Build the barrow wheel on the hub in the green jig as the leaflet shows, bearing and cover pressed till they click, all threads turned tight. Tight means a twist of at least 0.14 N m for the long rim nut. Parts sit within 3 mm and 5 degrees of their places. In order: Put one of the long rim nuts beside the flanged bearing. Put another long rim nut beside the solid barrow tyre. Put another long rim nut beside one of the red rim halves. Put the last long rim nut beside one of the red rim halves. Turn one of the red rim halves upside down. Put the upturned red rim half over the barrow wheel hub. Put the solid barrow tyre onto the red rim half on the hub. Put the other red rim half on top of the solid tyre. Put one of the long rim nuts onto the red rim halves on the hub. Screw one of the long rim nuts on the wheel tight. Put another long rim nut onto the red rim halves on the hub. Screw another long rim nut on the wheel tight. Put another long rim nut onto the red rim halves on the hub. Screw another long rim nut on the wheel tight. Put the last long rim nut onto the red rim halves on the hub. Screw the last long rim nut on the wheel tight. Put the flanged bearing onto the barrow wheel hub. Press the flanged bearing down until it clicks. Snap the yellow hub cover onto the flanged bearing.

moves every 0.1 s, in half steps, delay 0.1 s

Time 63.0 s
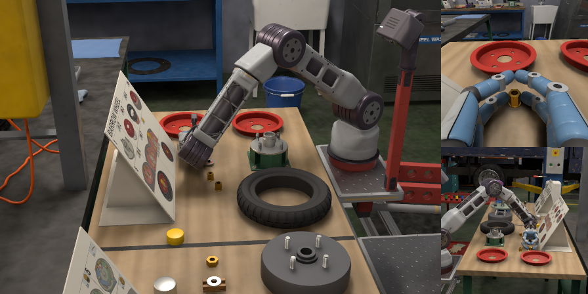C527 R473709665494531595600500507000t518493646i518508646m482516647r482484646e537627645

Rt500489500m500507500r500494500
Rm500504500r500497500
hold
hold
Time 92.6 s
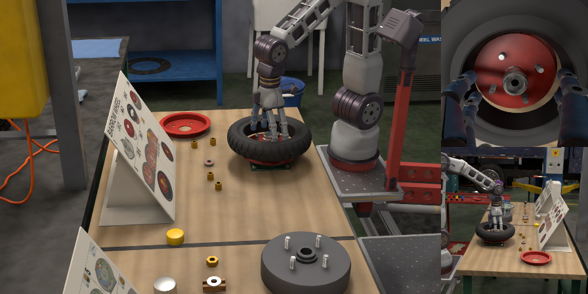C527 R530693642500600500540500409117t518438649i518571649m482570648r482438651e602587688

R499516502t503477491i500535476
R499518502i500534477m500539473
R500518500t503477491i500533478r500452470
R500508500m500539474
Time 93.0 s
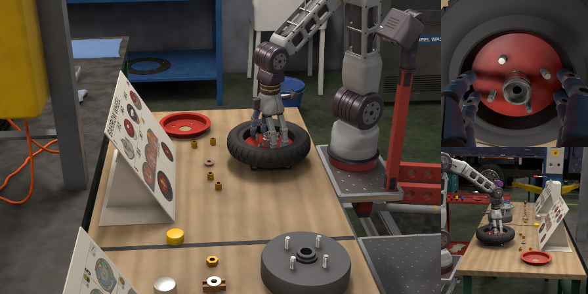C527 R530698643499600501540501409116t518437649i518569648m482570649r482437651e599587687

Ri500535479m500540474
Ri500536479
Rm500541474
Rt504478491i500537478m500541473
Rt503480493i500533482m500537478r500457474
R500496500t501496497i500506496m500509494r500479491
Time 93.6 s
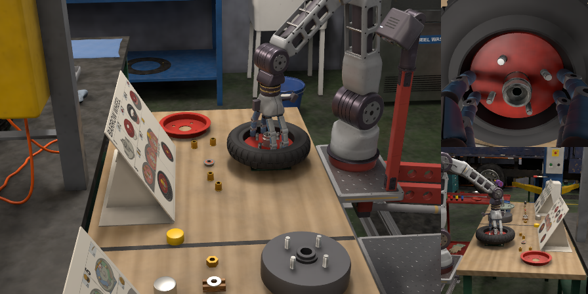C527 R530699643499600501540501409116t518437648i518569647m482569649r482437651e599587686

R500492500t500500498i500498499m500498496r500486495
R500490500i500496500m500494497r500488497
Rt500503500i500494501m500493499r500490497
Rt500503500i500494500m500496500
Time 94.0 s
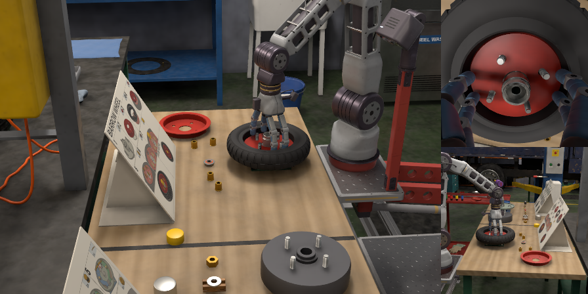C527 R530698643500600501540501409114t518437646i518566646m482565647r482435650e600587687

Ri500498500m500499500r500492497
Rt500514502i500478502m500477502r500517502
Rt500529501i500456499m500454498r500541501
Rt500539497i500442491m500441490r500558495
